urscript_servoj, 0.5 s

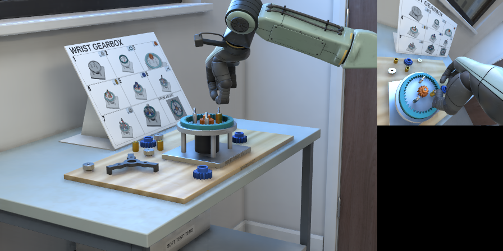R joints -31 -9 118 -37 -91 63, 467 90 140, 6 -3 -100, 78 -63 6, 11, tips 22 35 129, 24 77 130, 8 53 85, -13 50 76. Torso joints 780. Camera -422 1288 451, 62 -75 -24, -78 -63 -2
servoj([-0.5368, -0.1534, 2.0523, -0.6523, -1.5924, 1.1005])
rq_move(231)
set_thumb([0.022, 0.035, 0.129])
set_index([0.024, 0.077, 0.130])
set_middle([0.008, 0.053, 0.085])
set_ring([-0.013, 0.050, 0.076])
set_torso([0.780])

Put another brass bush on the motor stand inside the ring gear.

servoj([-0.5350, 0.0941, 1.7528, -0.6591, -1.5754, 1.1525])
set_index([0.023, 0.077, 0.130])
set_middle([0.008, 0.053, 0.090])
set_ring([-0.013, 0.048, 0.079])
